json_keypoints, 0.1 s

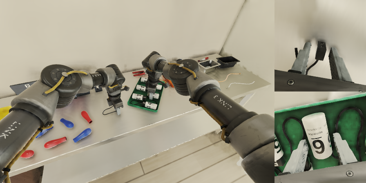R 706 -216 27, 9 -4 -99, -90 43 -10, 48. L 619 26 17, 0 0 -100, -95 -32 0, 34. Camera 132 -14 624, 72 -12 -69, -17 -99 0
{"right": {"points": [694.5, -211.3, 146.5, 736.0, -230.3, 30.5, 675.4, -201.0, 23.8]}, "left": {"points": [618.8, 25.6, 136.9, 593.0, 17.2, 16.9, 644.2, 34.7, 16.8]}}

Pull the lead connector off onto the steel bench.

{"right": {"points": [691.6, -210.7, 174.9, 733.2, -229.7, 58.9, 672.6, -200.4, 52.1]}, "left": {"points": [619.3, 25.7, 164.9, 593.7, 17.3, 44.9, 644.8, 34.8, 44.9]}}
